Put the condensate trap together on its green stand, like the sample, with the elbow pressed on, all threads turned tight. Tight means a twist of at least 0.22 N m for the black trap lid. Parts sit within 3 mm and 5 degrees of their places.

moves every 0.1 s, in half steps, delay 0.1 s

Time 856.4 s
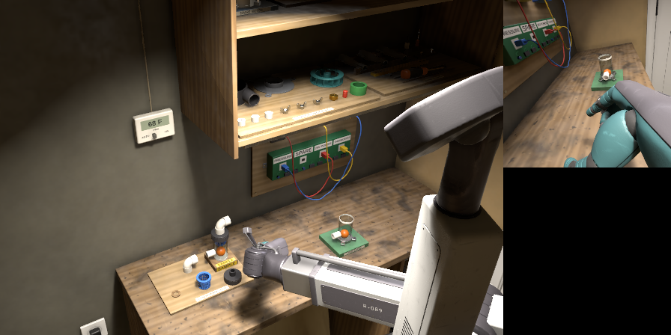C532 R513757548467564570590499543040t515507622i515588622m506536587r492532578l482532571e528723487

R401528461499480502500
R401530461499480502500
R402532462502482501500
R408532464502484501500
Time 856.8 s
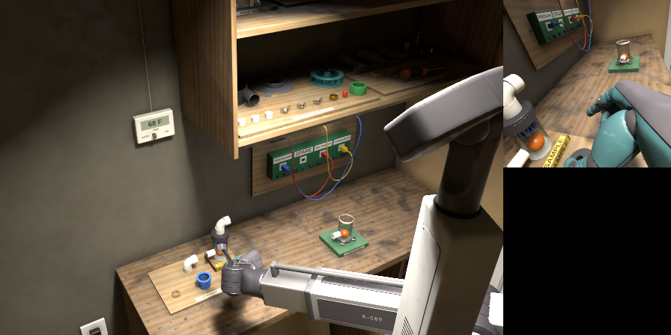C532 R492763539457563565583500555040t515507622i515588622m506536587r492532578l482532571e514728480

R417532465499484502500
R437526471499488502500
R458516481499492502500
R480508491
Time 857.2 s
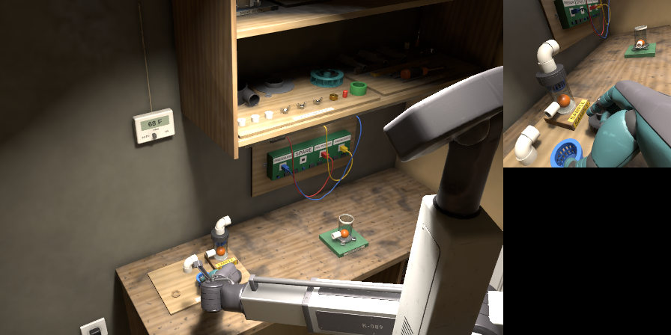C532 R474770531451562561577500563040t515507622i515588622m506536587r492532578l482532571e502734474

R494502498
R501500503500498500500
hold
R503498502
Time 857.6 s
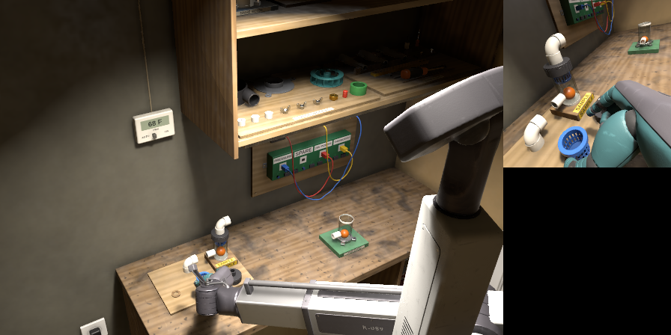C532 R471771530449562560576500565040t515507622i515588622m506536587r492532578l482532571e500735473

hold
hold
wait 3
R497504508
R494512513t500503499i499499500
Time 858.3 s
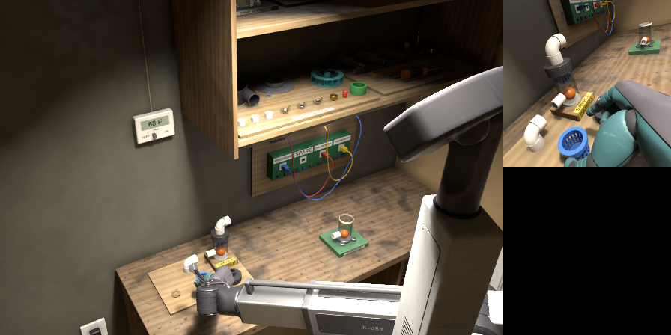C532 R471770530449562559576500565040t515507622i515588622m506536587r492532578l482532571e501735473

R489520516t500503500
R488522518t500507500i500495501m500500499r500499498l501500499
R489518516t501500500i500499500m500501500r500500499l501500500
R493514514t500498500i500498500
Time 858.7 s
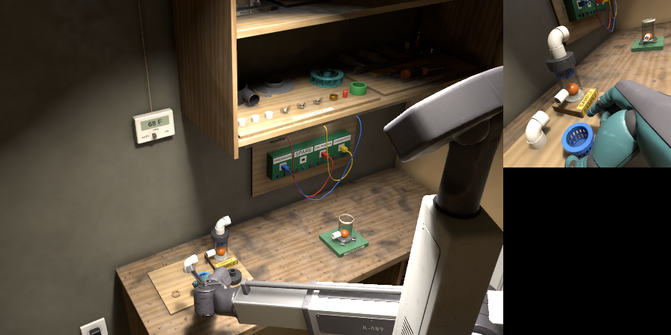C532 R469774532449562560576500565036t515510622i515586623m506536587r492531578l482532570e498738475

R496508509t500502500i500495501m500500499r500500499l501500500
R499502504t500498500i500499500m500500501r499500500l500500501
Rt500499500i500499500
Rt500503500i500494500m500499500r500499499l501500500
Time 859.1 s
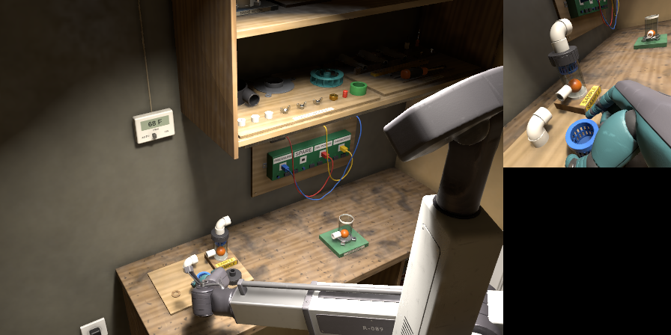C532 R467776534449562560576500565033t515511622i515582623m506536586r492531578l482532570e497740477

Rt500501500i500501500m501500500r501500500l501500501
Rt500504500i500498500r501500500
Rt500506500i500497500
Rt500509500i500493500m499500500r499500500
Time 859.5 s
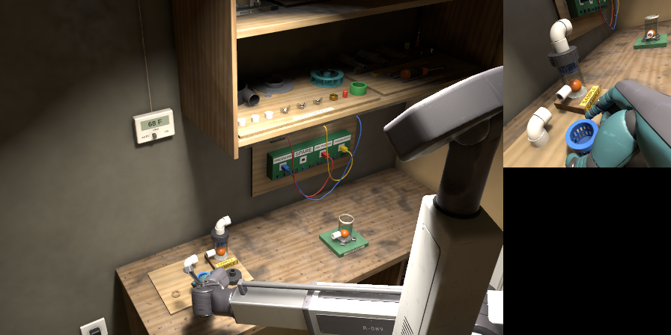C532 R467776534449562559576500565032t515512622i515582623m507536587r492531578l482532571e497740477

Rt500509500i500497500m499500500
Rt500501500i500497500
Rt500500499i500496500r500500499
Rt501504498i501491499m500499497r500499496l501500498
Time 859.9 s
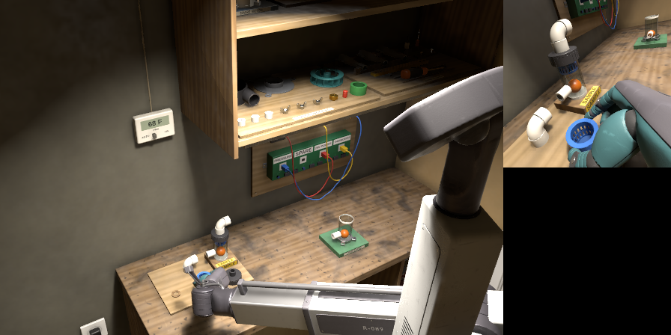C532 R467776534449562559576500565023t515518623i515578623m506536587r491531579l482532571e497740477

Rt501511498i501487499m501498496l502499496
Rt501512498i501489499m501498496r500499496
Rt501514498i501489499m500498496r500499496l502499496
Ri501488499m500498496r500499496l502499496
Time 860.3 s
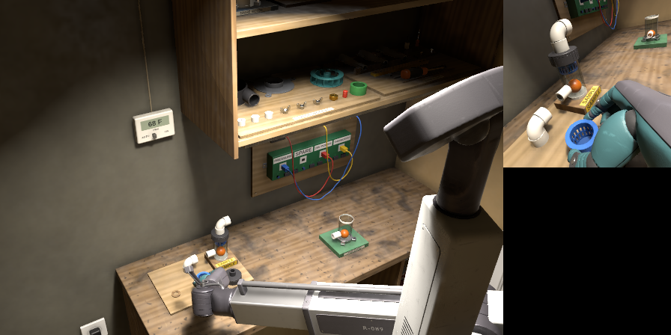C532 R467776534449562559576500565022t515518622i516575623m507534583r491531575l483531567e497740477

Rm500498496r500499496l501499496
Rm500499496r500499496l501499496
R502490501i501487498m500499496r500499496l501500497
R502472501m500499496r500499496l501500497
R507450505m500499496r500499496
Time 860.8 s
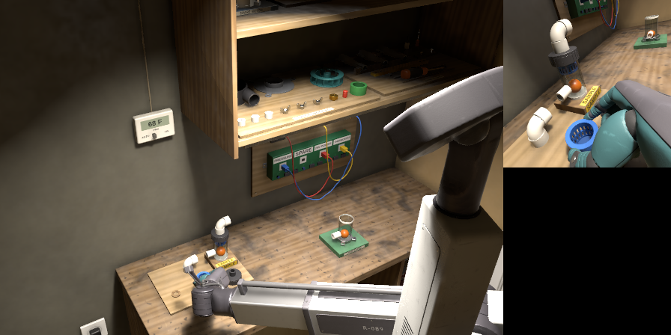C532 R467776534449562559576500565020t515518622i516575623m507532578r492529571l484529561e497740477

R513430509500502500500
R533426515500506500500m500500497r500500496l500501499
R560436526500510500500
R582450537500512500500
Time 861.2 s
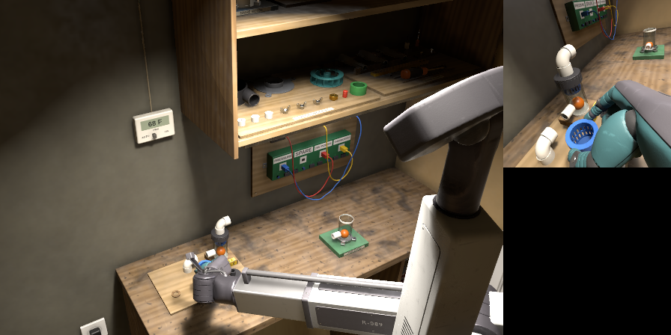C532 R470763535450562560577500564020t515518622i515575623m507532574r492528568l484530559e499729478

R594458540500514500500m500501498r500500497l500501499
R598464538500516500500
R599468536500518500500
R600472537500518500500
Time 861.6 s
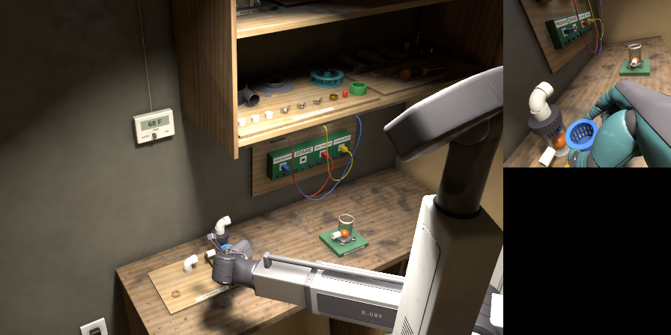C532 R489753543456563564583500556020t515518622i515575623m507532571r492528565l483531557e512720483

R599476539500518500500
R600480542502518501500
R600484542502518501500
R601488543501518498500
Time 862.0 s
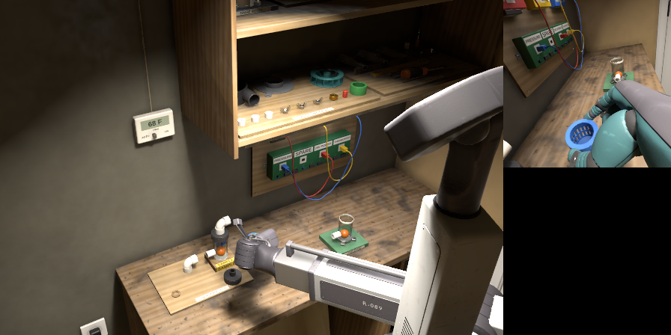C532 R510748551464562569589501546020t515518622i515575623m507533571r492528565l483531556e526716489

R600492545501520498500
R600496545500520500500
R600498545500520500500
R600500545500520500500
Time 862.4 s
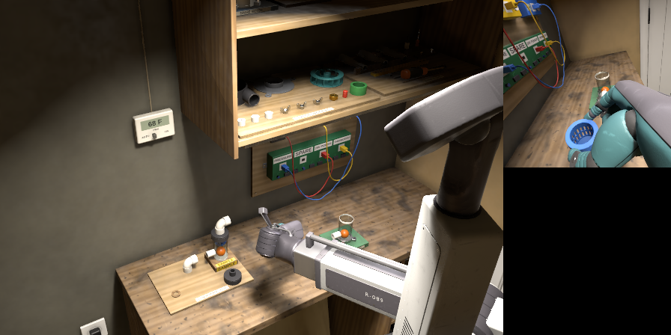C532 R531746560473562574594500534020t515518622i515575623m507533571r492528565l483531556e539714496

R599500546500520500500
R598500548500520500500
R598500548501522498500
R598502548501522498500
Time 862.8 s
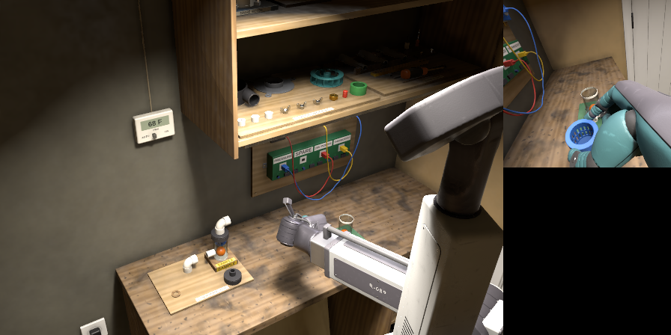C532 R552746569483562576598501521020t515518622i515575623m507533571r492528565l483531556e551714505

R597502550500522500500
R594502547500522500500
R590502545498522499500
R575502539500518500500
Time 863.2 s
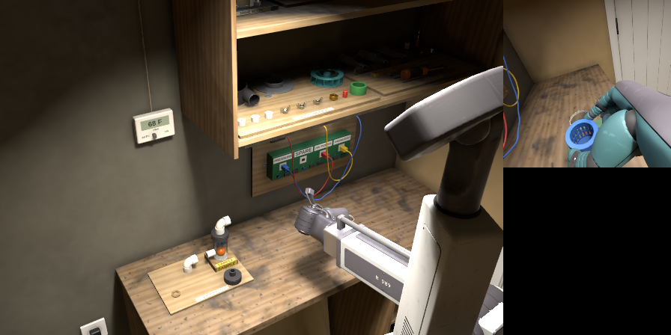C532 R572746579496562578600500505020t515518622i515575623m507533571r492528565l483531556e562715516

R555500530500514500500
R534500518
R516500509
hold
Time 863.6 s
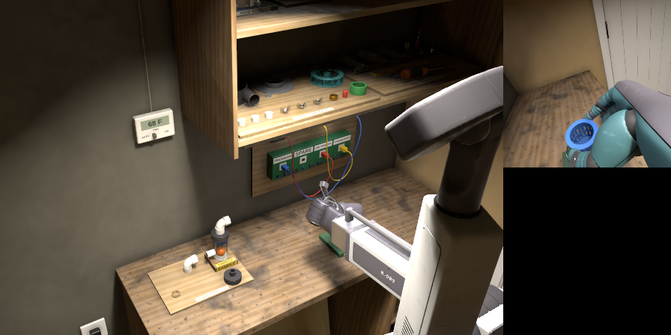C532 R585747585503563578600500495020t515518622i515575623m507533571r492528565l483531556e568715524

hold
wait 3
R501502503
hold
hold
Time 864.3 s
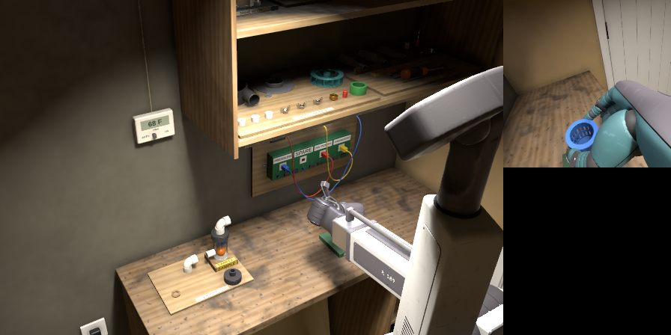C532 R585747585504563578600500495020t515518622i515575623m507533571r492528565l483531556e569715524

R502500501
hold
R503500507
R505502521
R505510525
R504522519
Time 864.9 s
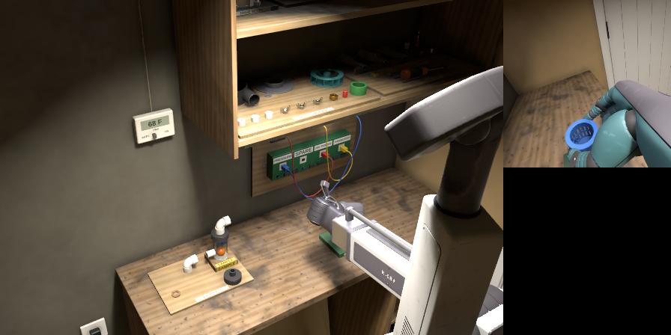C532 R585747587504562578600500495020t515518622i515575623m507533571r492528565l483531556e569715525

R503530509
R502536504
R502536501
R502536501t497512497m500500499r500500498
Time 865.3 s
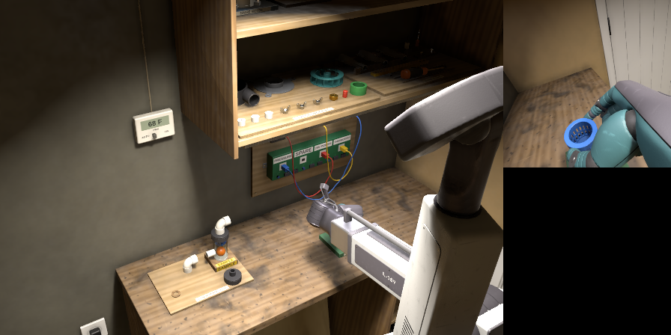C532 R586752589504562578600500495020t518518622i516575623m507533571r492528565l483531556e569720528

R502524501
R502510501
hold
hold
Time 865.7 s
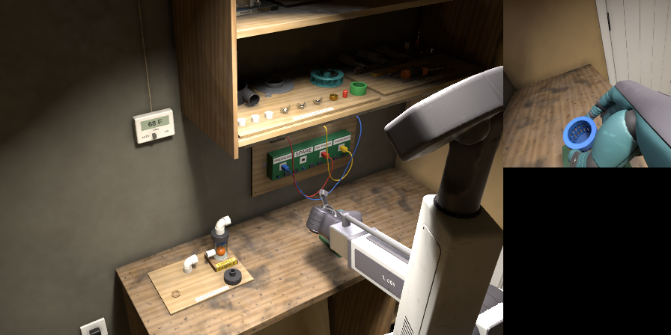C532 R585757589504562578600500495020t515518622i516574623m507533570r492528564l483531556e568724528

Rt500507499i500494500r500500499
Rt500500501i499500500r500500501
Rt500499500i500501500r499500500
Rt500499500r500500499
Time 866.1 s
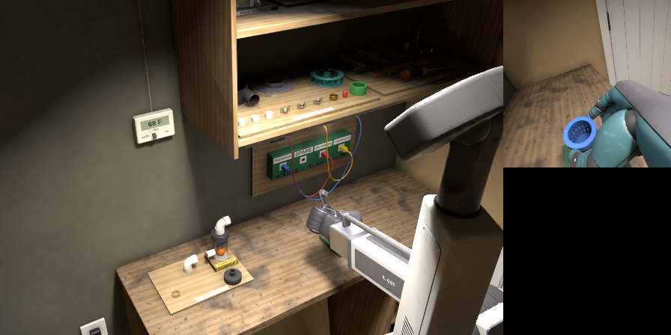C532 R585757589504562578600500495021t514517622i515575623m507533570r492528564l483531556e568724528

Rt500499499i501500500r500500499
Ri500501500
Rt500496500i500504500
Ri500505500
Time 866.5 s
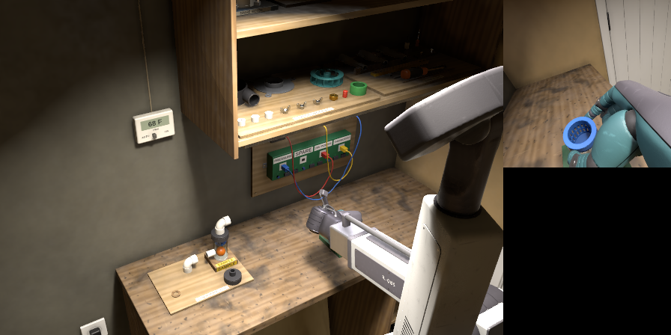C532 R585758589504563578600500495024t514515622i516576623m507533570r492528565l483531557e568724528

Rt500497500i500503500m500500502r500500501l500500501
Rt501500500i500502500m500501508r500500505l500500506
Rm500501511r499502509l500499507
Ri500501500m500502511l500500506
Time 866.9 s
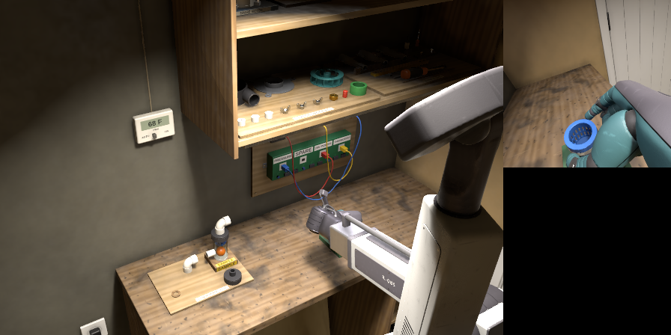C532 R585757589504563578600500495029t514512622i515580623m507533572r492528566l483531558e568724528

Rm499503509r500501505l500500506
Ri500501500m499503506r500501505l500502507
Rm500501503r500501503
R502492497t500497500i500504500m500501502r500501503
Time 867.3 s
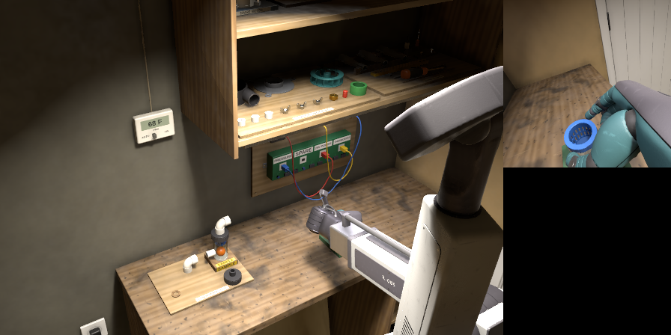C532 R585757589504563578600500495030t515513622i516581623m506535584r492530575l482531566e568724528

R502476487t500494500i500506499l500501502
R492462473496498499500t500497500i500503500
R472458459491490499500t500495500i500504499m500500501
R450466449485482497500t500494500i500505499l500500501
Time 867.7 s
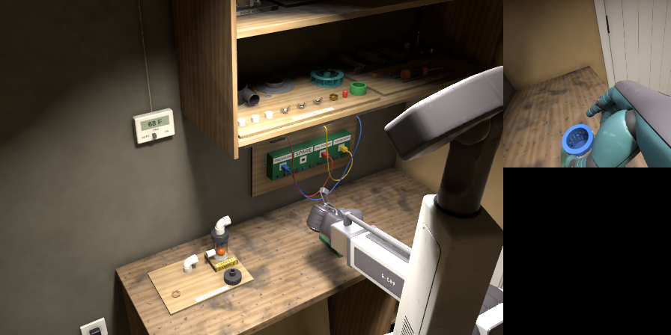C532 R585753586503563577600500496037t515509622i516587623m506536586r492531578l482532570e568720525

R436480444479476495500
R428494446475472495500
R423500450473470494500
R418500453473470494500
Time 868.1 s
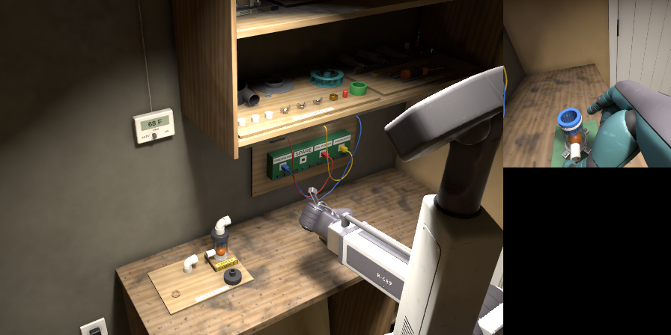C532 R572748574494573568599497512045t515504622i515591622m506536587r492531578l482532570e563712514

R415498458474470492500
R412498462474470492500
R407500463474470492500
R404502463475470490500
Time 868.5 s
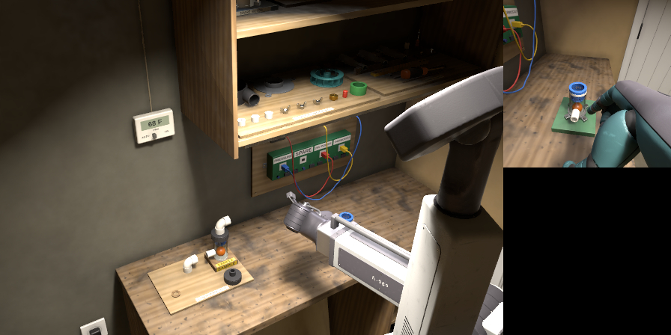C532 R554749564486585551594495533045t515503622i515591622m506536587r492531578l482532570e553707508

R403504465474470489500
R402512466475470487500
R399520470476470489500
R397530473477472487500
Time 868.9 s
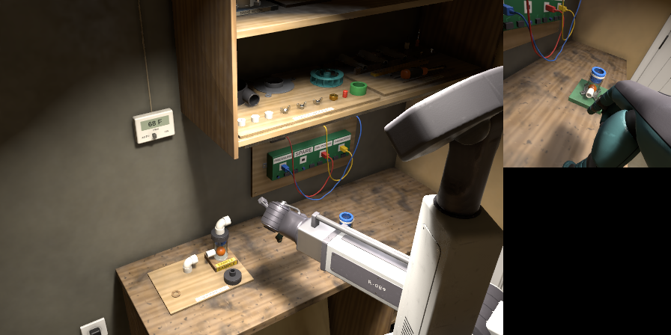C532 R533750555485594532585495553045t515503622i515591622m506536587r492531578l482532570e538704505

R396538475477472487500
R399544477479472488500
R402550476481474489500
R405552479482476488500
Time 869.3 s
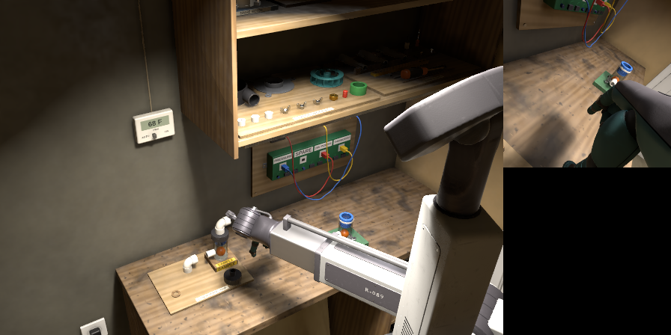C532 R511758548490598514572497570045t515503622i515591622m506536587r492531578l482532570e520708505

R410552479485478487500
R426546483487482491500
R447534488490486493500
R470520494495490497500
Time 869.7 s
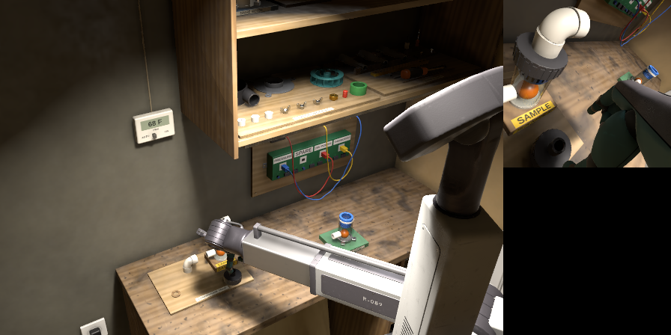C532 R493768543499600503560499580045t515503622i515591622m506536587r492531578l482532570e502716505

R488508499497496501500
hold
R503498502
R503498502500500500500
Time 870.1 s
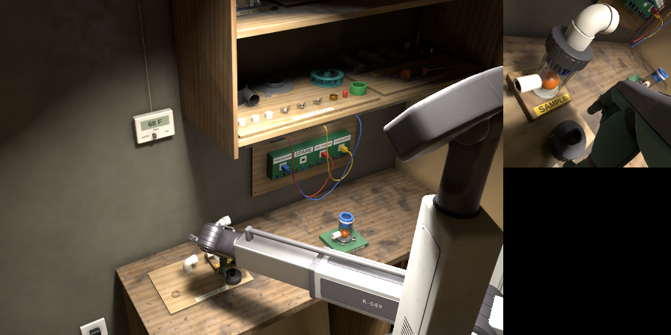C532 R489771542500600500557500582045t515503622i515591622m506536587r492531578l482532570e499717505

Ri500501500
Rt500497500i502504499m499506511
R502500501t500492500i505508498m498521527
Rt500489500i506510498m499550535
Rt500490500i506509498m501560525
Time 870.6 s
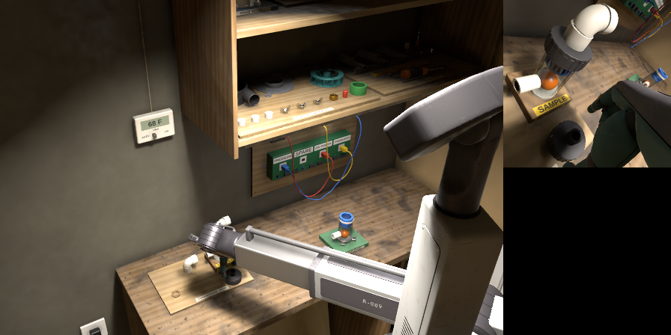C532 R489771542500600500557500582053t515500622i517595621m505542598r492531578l482532570e499717505

Rm502545511
Rt500497500m502527500
hold
hold
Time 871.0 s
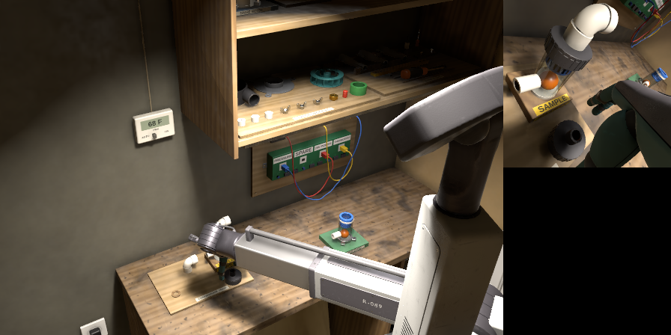C532 R489771542500600500557500582093t515491622i523604619m506600623r492531578l482532570e499717505

R501510503t500504500i500497501m500495500
R501522503t500507500i500494502m500490500
R499532504t500510500i500491503m500487500
R499534504t500511500i500490503m500488500
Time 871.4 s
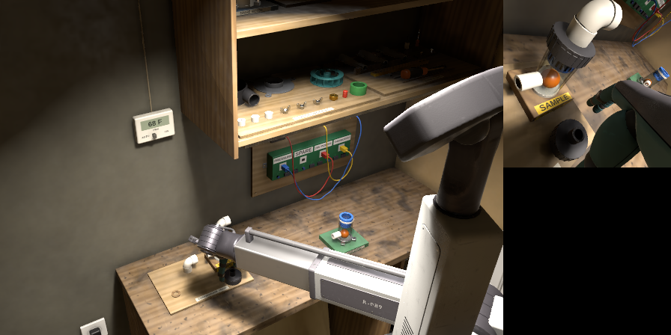C532 R489773542500600500557500582092t515494622i523601620m506600623r492531578l482532570e499719505

R499532504t500510500i500490502m500495500
R501526503t500504500i500496501m500496500
R501514503t500503500i500496501
Rt500502500
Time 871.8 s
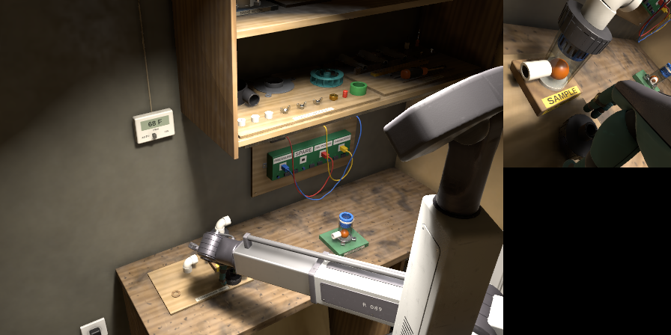C532 R489780542500600500557500582070t515505622i523590623m506590623r492531578l482532570e498725505

Rt500505500i500494501m500497500r500500499
Rt500499500i501500500m500499500r499500500
Rt500501500i500498500m500496500
Rt500504500i500496500m500495500
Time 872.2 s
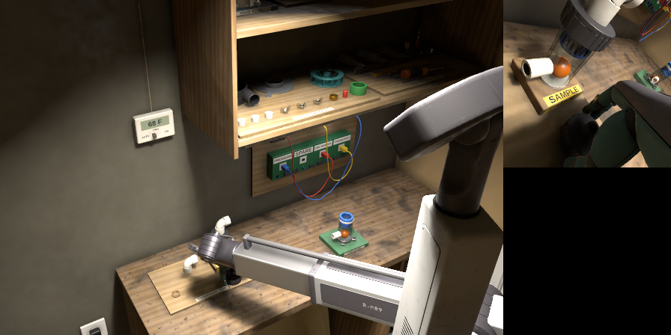C532 R489781542500600500557500582064t515508622i523586623m506587623r492531578l482532570e498726505

Rt500508500i500491500
Rt500510500i500492500m500495500
Rt500503500i500498500m500495500
Rt500496500i500504500m500495500
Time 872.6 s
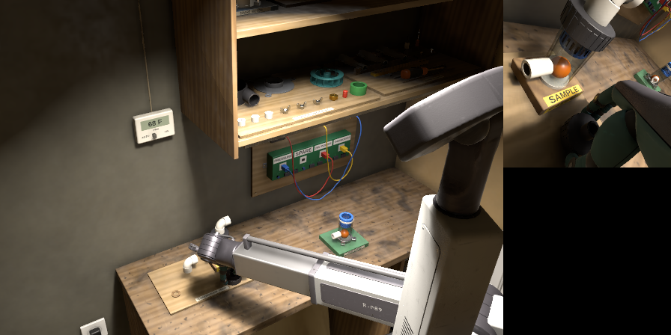C532 R489781542500600500557500582054t515513622i524580623m506582623r491531578l482532570e498725505

Rt500507499i500497500m500496499r500500498l501500499
Rt501521496i499491499m500491498r501499496l501499497
Rt502532492i499485499m500488497l502499496
Rt502528493m499486497r500499496l502499496
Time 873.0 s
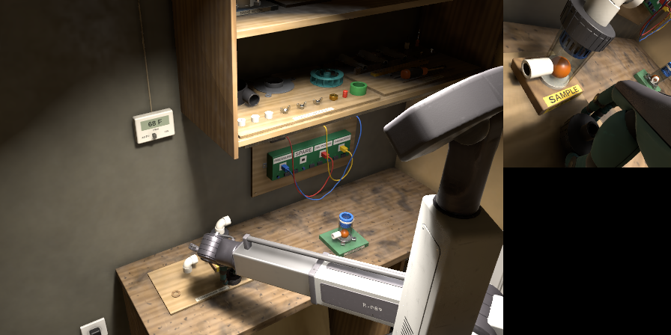C532 R489781542500600500557500582051t515513622i524580623m506580623r491531577l482532569e498725505

Rt502530492i499484498m499482496r500499496l502500496
Rt502529492r500499496l501499496
Rr500499496l501499496
Rr500499496l501499496
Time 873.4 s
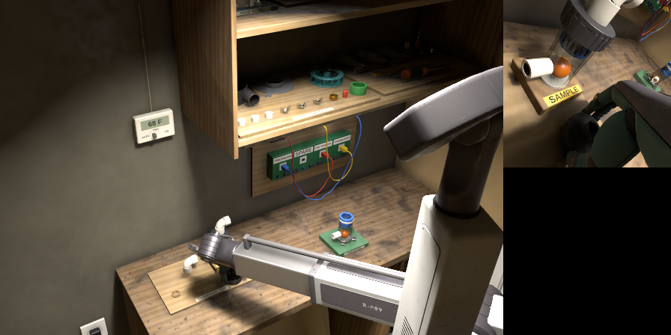C532 R489781542500600500557500582049t516515622i524579623m506579623r492530573l484531564e498726505

R502490501t502531491r500499496
R502472501m500484496r500499496l500500498
R505450506500498500500r500499496l500501498
R513430513500494500500
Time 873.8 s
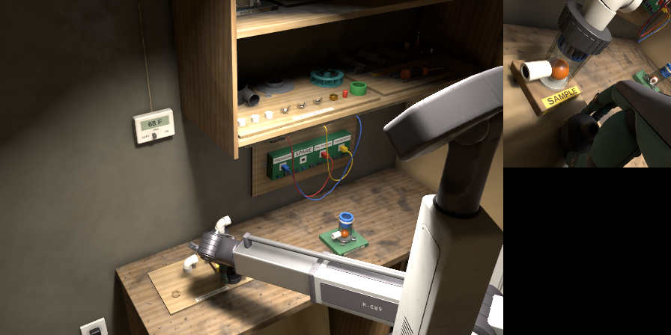C532 R489778542500600500557500582049t515514622i524579623m506579623r492528569l484530559e498723505

R530424528500488500500t502530492r500500496l500501499
R549428546500478500500
R564436559500472500500t502528492i498486498m500484496l500500499
R572440561500468500500t501527493i498487499m500485496r500501498
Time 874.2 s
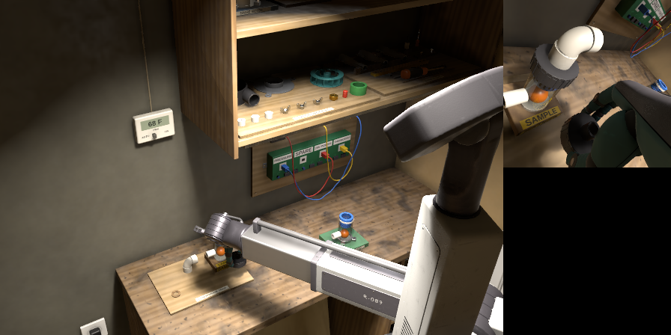C532 R494763548500600500549500587049t515514622i524579623m506579623r492528566l483531557e506711508

R575444561500466500500t501526493r500501498
R577452560500466500500i499487499r500501498
R582460561500466500500
R587466560500464500500t502528492i499486498
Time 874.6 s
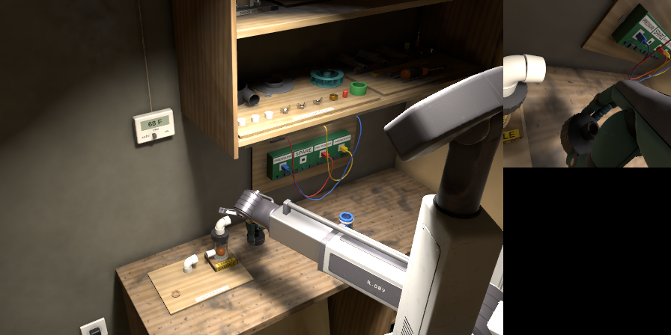C532 R509752560500600499527501596049t515514622i523579623m506579623r492529564l483531556e525701517

R591474558500464500500
R594484555502462501500
R596492554502462501500
R597498550501462498500
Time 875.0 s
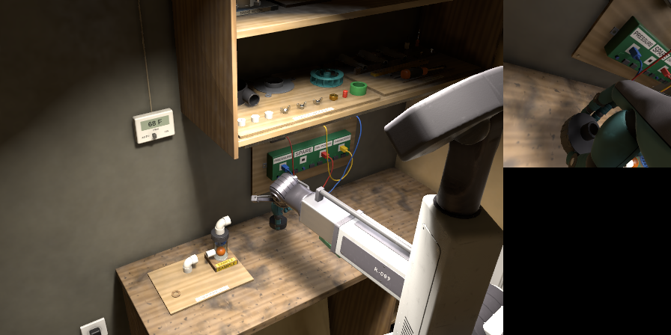C532 R527746572500600499500501600049t515514622i524579623m506579623r492529564l483531556e548696525

R599500546501462498500
R600504542500462500500t501527493
R600506537500462500500
R602506536500462500500
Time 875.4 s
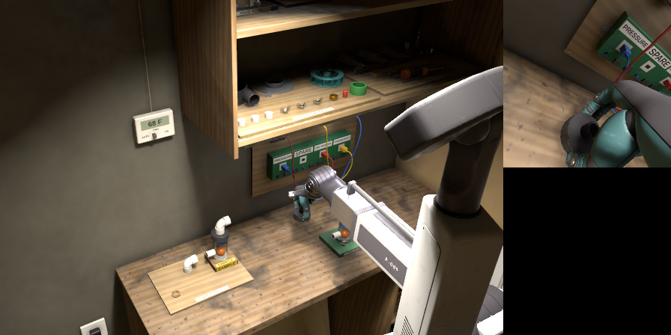C532 R548746582500600500473500596049t515515622i524579623m506579623r492529564l483531556e571696534

R601506533500462500500
R603508530501462498500
R601510526501464498500
R597510521498464499500
